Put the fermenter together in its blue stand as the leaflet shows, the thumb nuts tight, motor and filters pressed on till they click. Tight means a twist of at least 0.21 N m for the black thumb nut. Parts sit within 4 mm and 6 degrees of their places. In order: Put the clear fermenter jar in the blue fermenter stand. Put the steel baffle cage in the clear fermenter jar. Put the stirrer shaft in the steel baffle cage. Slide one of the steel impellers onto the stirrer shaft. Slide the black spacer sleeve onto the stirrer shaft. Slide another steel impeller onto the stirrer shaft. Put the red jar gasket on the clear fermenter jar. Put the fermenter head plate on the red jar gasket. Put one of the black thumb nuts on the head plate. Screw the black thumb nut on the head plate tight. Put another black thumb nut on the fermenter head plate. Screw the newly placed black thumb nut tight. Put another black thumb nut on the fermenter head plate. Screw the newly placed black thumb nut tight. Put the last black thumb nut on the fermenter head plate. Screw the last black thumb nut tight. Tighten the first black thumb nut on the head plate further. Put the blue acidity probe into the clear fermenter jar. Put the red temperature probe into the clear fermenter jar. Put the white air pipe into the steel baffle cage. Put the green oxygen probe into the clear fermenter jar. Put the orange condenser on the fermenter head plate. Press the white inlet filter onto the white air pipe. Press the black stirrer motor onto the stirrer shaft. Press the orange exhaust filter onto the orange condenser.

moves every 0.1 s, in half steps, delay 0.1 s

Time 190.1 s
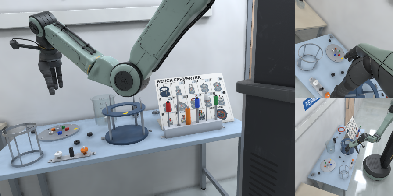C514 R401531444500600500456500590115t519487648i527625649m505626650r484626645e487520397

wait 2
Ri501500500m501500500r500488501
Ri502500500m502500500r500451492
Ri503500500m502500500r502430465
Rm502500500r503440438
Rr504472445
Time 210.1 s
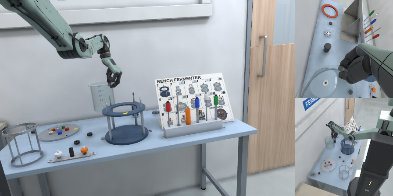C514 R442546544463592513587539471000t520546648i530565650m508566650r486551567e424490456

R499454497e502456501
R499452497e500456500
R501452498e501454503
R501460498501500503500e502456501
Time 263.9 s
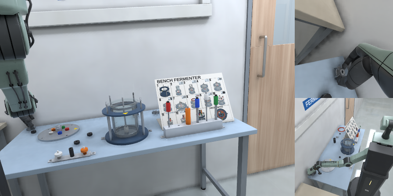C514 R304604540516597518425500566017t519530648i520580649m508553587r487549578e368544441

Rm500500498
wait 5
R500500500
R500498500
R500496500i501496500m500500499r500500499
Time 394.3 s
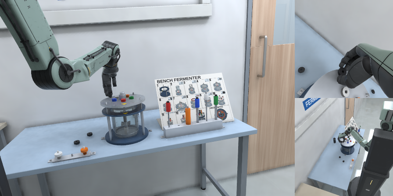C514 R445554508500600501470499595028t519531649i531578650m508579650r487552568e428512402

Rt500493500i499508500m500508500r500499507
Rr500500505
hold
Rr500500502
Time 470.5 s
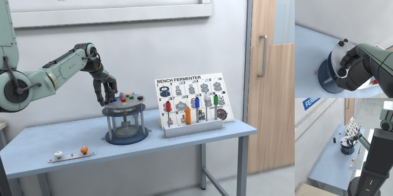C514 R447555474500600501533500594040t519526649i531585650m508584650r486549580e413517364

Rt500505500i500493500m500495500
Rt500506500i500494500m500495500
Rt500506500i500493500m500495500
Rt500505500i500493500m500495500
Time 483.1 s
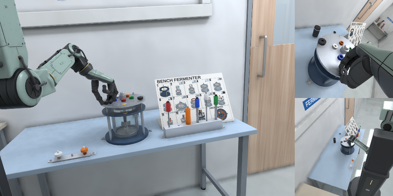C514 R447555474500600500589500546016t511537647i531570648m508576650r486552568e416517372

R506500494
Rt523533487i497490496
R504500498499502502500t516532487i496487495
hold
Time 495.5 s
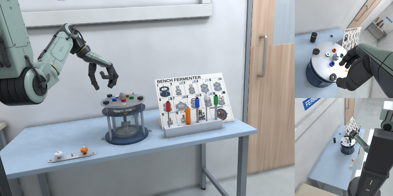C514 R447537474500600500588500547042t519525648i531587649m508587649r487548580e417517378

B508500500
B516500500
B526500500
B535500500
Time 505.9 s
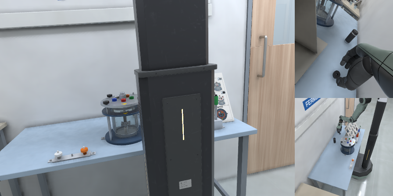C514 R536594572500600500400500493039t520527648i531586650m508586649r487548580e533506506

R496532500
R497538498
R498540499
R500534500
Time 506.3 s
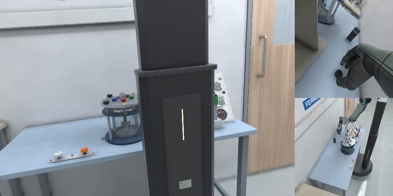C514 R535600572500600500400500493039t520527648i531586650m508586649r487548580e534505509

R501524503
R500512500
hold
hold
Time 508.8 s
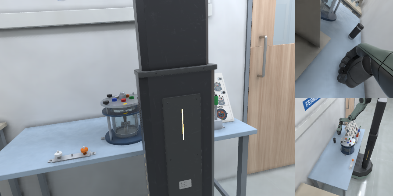C514 R535606572500600500400500493019t520536648i531574649m507575650r487549573e536502513

Rr500501497
hold
R500498500
R500484500r500501498
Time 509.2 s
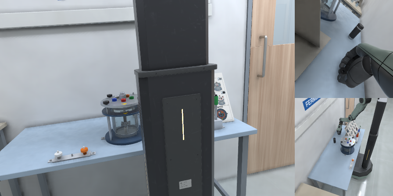C514 R535606572500600500400500493019t520536648i531574649m507575650r487550569e536502513

R498466499t501517495i499492498m500490496
R488452498502498501500t501518495r500502499
R477442496502496501500t502521493i499490497m500488495
R452444491503492499500t502524492i498489496
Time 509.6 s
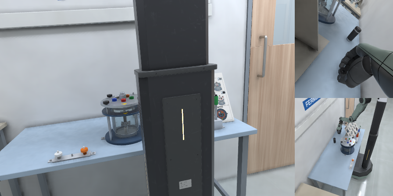C514 R534599572500600501400500492020t520536648i531575650m508576650r487551567e533506507

R422456488504486500500m500487494
R406462483504482500500m499487495
R404460478506482501500
R408458468505482503500
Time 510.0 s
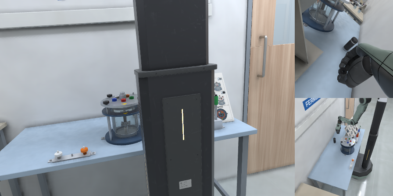C514 R519588569501600504401501483019t520536648i531574649m508575650r487552567e523511497

R412456461505484503500
R418452454505484503500
R425448446505482503500
R431448440505484503500
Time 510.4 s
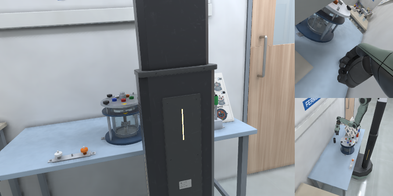C514 R500578561499600509404502471019t520536648i530574649m507575650r487552567e516515485

R435446436504486505500
R439446433504484505500
R443446431505484503500
R443446431502486504500
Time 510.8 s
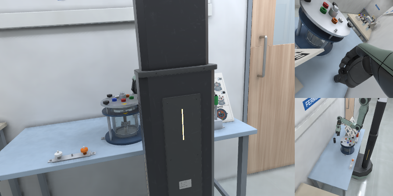C514 R486566547497599513409502459019t520536648i530574649m507575650r487552567e513517471

R441444430502486504500
R442444432504486505500
R443446431504484505500
R443446431502484504500
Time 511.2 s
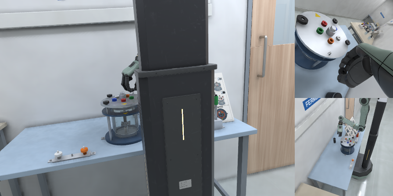C514 R473553532494598517413503450019t520536648i530574649m507575650r487552567e514517460

R440446431502486504500
R442446432503486506500
R443444431503484506500
R445446434501484505500
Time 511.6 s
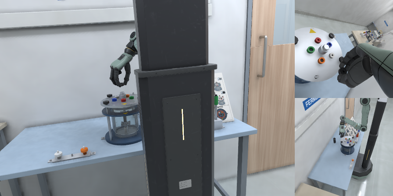C514 R461541516490598520419504441019t520536648i530574649m507575650r487552567e517517454

R448450438500486504500
R457460450501490503500
R467470465499492502500
R481482480
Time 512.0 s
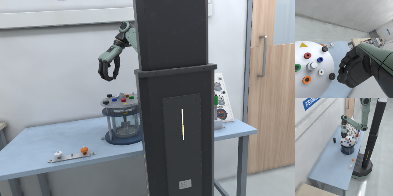C514 R450531503487597521425504433019t520536648i530574649m507575650r487552567e519517455

R492494493i499490497
Rt501517495i499493498m500490496
hold
hold
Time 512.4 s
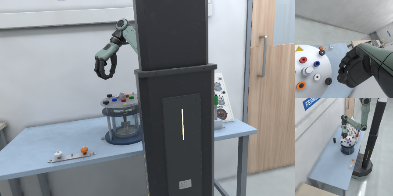C514 R447528500486597520427503432019t520536648i531574649m507575650r487552567e519517457

B499500498
B498500495
B497500490
B495500485
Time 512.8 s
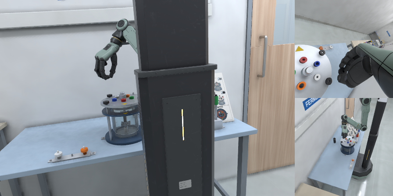C514 R447528501485597520426503432020t520536648i531574649m508575650r487552567e519517456

B493500480
B491500476
B489500471
B488500467
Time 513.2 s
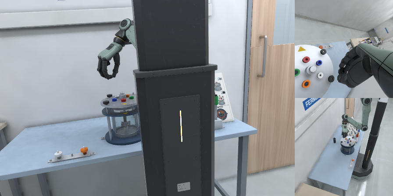C514 R451528502487597520423503437020t520536648i531574649m508575650r487552567e520517453

B487500463
R502500501 B485501459
B483501455
B482501453
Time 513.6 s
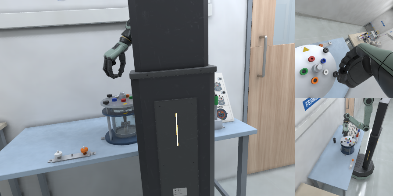C514 R459528503489597522416503446020t520536648i531574649m508575650r487552567e522517447

B481501449
B480501446
B479501443
B479501440
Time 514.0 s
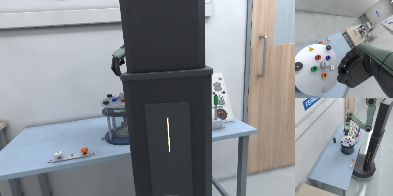C514 R470528503493597523408503460020t520536648i531574649m508575650r487552567e523517438

B478501437
B476502436
B476502434
B476502434
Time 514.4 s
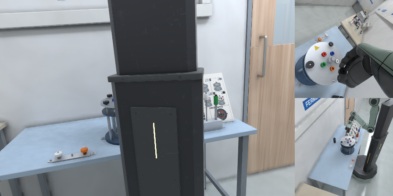C514 R484528501497597524402503478020t520536648i531574649m508575650r487552567e523517427

B475502434
B474502433
R500500500 B475502431
B475502431
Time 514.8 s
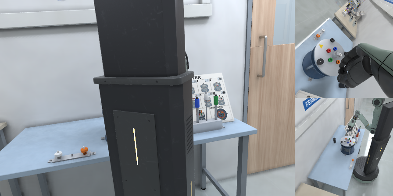C514 R497528496502597524400503499020t520536648i531574649m508575650r487552567e520517415

B475502432
B475502433
B475502433
B476502435
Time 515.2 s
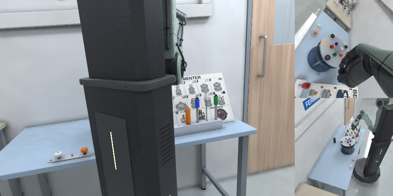C514 R510528487507597523402503521020t520536648i531574649m508575650r487552567e515517404

B477502436
B477502438
B478502440
B479502443
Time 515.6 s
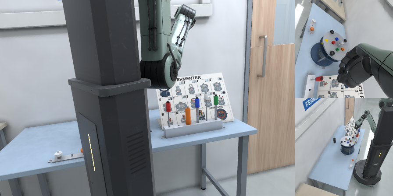C514 R520528477512597521408503540020t520536648i531574649m508575650r487552567e507517394

B480502445
B481501448
B482501452
B483501454
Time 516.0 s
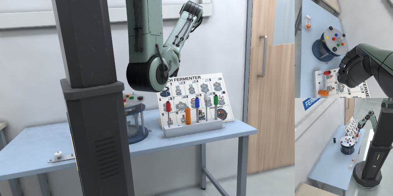C514 R526528467516597519417503555020t520536648i531574649m508575650r487552567e500517388

B485501457
B486501461
B488501465
R499500502 B490501470
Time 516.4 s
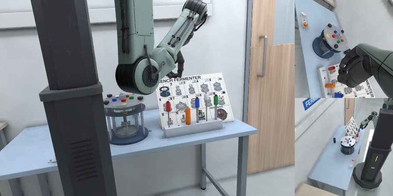C514 R530528459518597517425503566020t520536648i531574649m508575650r487552567e493517383

B491501474
B492501478
B494501483
B496501488
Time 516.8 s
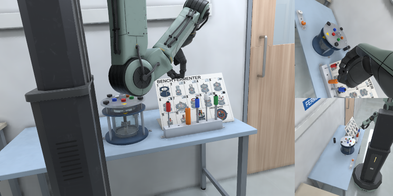C514 R532528454519597515431503572020t520536648i531574649m508575650r487552567e489517381

B498501492
B498501496
B492501498
B481501499
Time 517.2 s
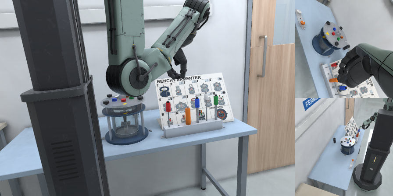C514 R532528452520597515432503574020t520536648i531574649m508575650r487552567e488517381

R494498499 B470501504
B460500509
B452500510
B447499508
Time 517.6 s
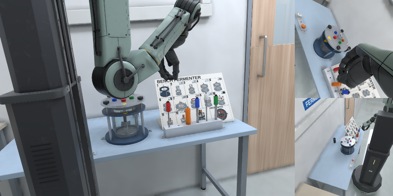C514 R521528449519597514433502574020t520536648i531574649m508575650r487552567e476517378

B447499508
B449499506
B454499505
B463499505
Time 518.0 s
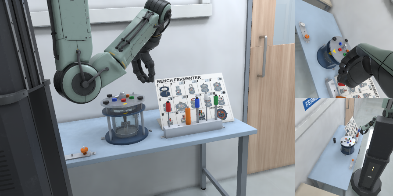C514 R497528445520597514433503574020t520536648i531574649m508575650r487552567e453517374

B474499504
B486499503
hold
hold
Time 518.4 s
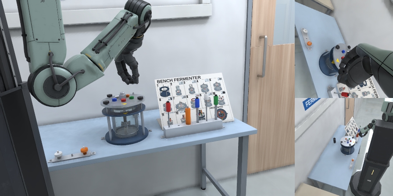C514 R484528443520597515432503573020t520536648i531574649m508575650r487552567e440517372

hold
hold
hold
hold
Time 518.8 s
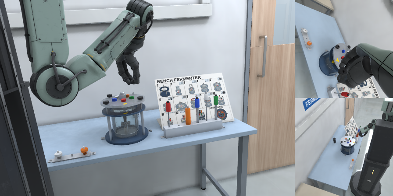C514 R485528444519597515432503573020t520536648i531574649m508575650r487552567e441517372

hold
hold
R500506521499498502500 B500500500
R496512544498496503500
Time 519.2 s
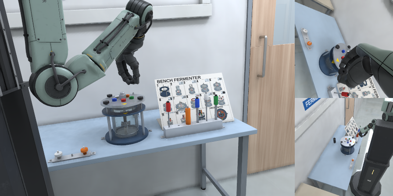C514 R485528443520597515432503573020t520536648i531574649m508575650r487552567e441517372

R493518565497494505500i499492498m500489495
R495522582496492507500t501520494i499491497m500487494
R496526592494492506500t502523493i498490497m500486494
R494526596496492507500t502524492i498489496
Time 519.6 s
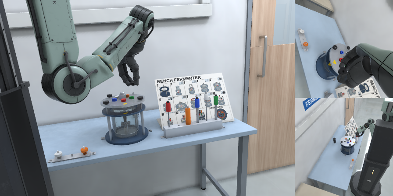C514 R483532457515598512429503570019t520536648i531574649m508575650r487552567e449517378

R491526596495490509500i498490497m499486494
R491526596495490509500
R494526596496492507500
R495526598498492508500
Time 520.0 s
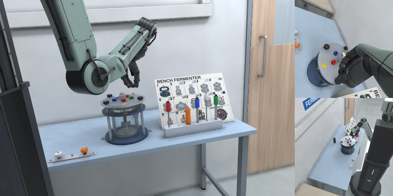C514 R481539478509599507424502565019t520536648i531574649m508575650r487552567e459516393

R493526597498490508500
R492526595496490507500
R494526591496492507500
R495522582497494505500
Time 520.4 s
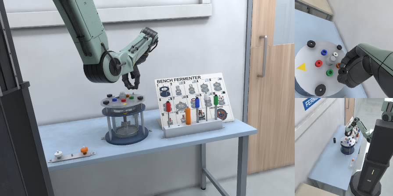C514 R479545499503600503419501559019t520536648i530574649m508575650r487552567e466510411

R496516564498494503500
R498510545499496502500
R500504521
R500500504
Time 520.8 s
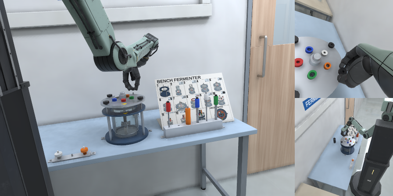C514 R478549514500600499417501555019t520536648i530574649m508575650r487552567e470503425

Rt502521494i499491497m499487494
Rt501516495i499493498m499489495
R501502498502500501500
R498510499
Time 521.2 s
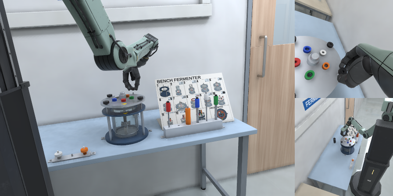C514 R477549514500600500417500555019t520536648i531574649m508575649r487552567e470503425

R497518498503500499500t501517495i499494498m500490496
R497520498
R499518497
R500512500
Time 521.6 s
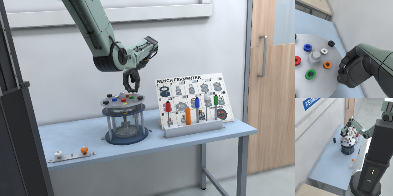C514 R477553514500600501417499555020t520535648i531574649m508575649r487552567e469504423

hold
Rt502520495i499493498m500488495
Rt502518495m500489495
R501500498500502500500t501517495i499494498
R501500498500514500500
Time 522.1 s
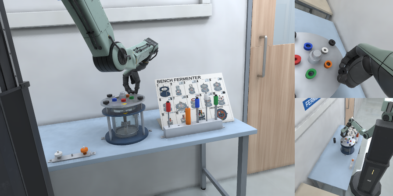C514 R477554514500600501417499555020t520536649i531574649m509575649r487552567e469504423

R501500498500530500500t501518495i499493498m499489495
R501500498500536500500t502520494i498492498m499487495
R501500498502536501500t502523493i498490497m499486494
R500500500500536500500t502524493
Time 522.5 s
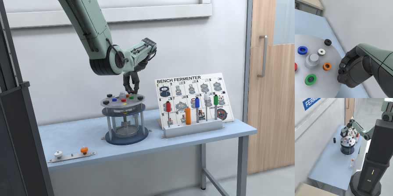C514 R477554514500600501428499570019t520536648i531574649m508576649r487552567e467507419

R500500500500534500500
R500500500500520500500t502520494i499491497m499487494
Rt502516495i499493498m499489495
Rt502518495i499492498m499487495
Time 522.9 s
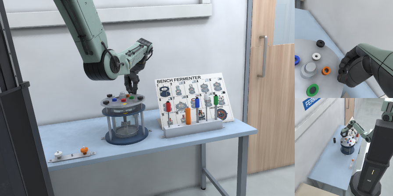C514 R477554514500600501446499584019t520536649i531574650m509576650r487552567e464510413

Rt502516495i499494498m499489495
Rt501512497i499495499m499492497
Rt500504499i499498499m500497499
Rt500499500i500501500m501500500
Rm500501500
Rt500499500i500501500
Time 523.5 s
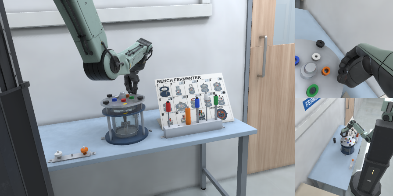C514 R477554514500600501446499584022t520534649i531575650m509577650r487552567e464510413

Ri500501500m500501500
Rt500497500i500503500m500503500
Rt500493500i500508500m500507500r500498503
Rt500491500i500510500m500510500r500499506
Rt500490500i500511500m500511500r500499506
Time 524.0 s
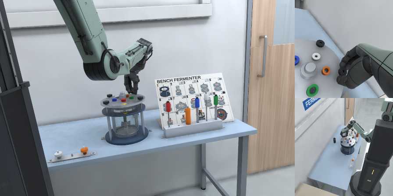C514 R477554514500600501446499584033t520529649i531581650m508582650r487551569e464510413

Rm500507500r500499507
Rt500497500m500503500r500499506
Rr500498505
hold
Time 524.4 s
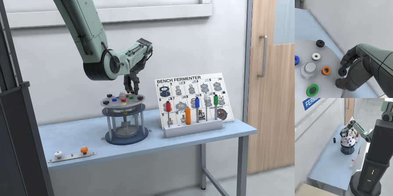C514 R477554514500600501446499584049t520522649i531590650m508591650r487549578e464510413

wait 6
R499500502
R493502512
R483504522
R466504520497502501500
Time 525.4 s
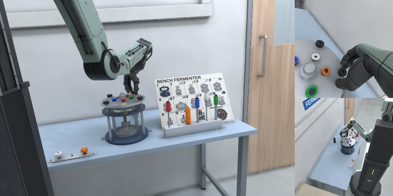C514 R476554515500600501446499584049t520522649i531590650m508591650r487548579e464510414

R452502512
R457500526
R478498547t500508499
R513498551t498509499
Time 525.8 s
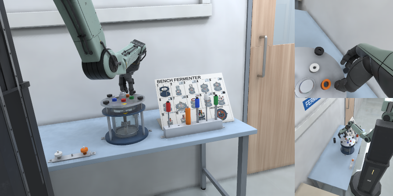C514 R468555519500600499447500585056t521515649i531590650m508591650r487548579e461509417

R543500538t495508499
R557502505t493502500
R551502471t494497500
R521500447t496494501
